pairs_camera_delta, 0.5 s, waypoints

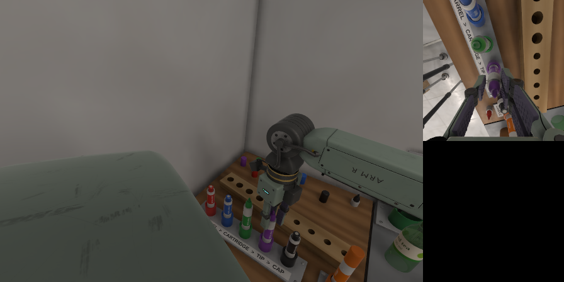R 151 197 514, 0 85 53, 83 -30 48, 28. Base. Camera 1364, 0 -85 -52

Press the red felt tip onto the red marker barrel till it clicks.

position x=+1 y=-4 z=-5 rotation rx=+0.0 ry=+0.0 rz=-0.1 grip=+10 | base forward=+0 left=+0 turn_left=+0.0
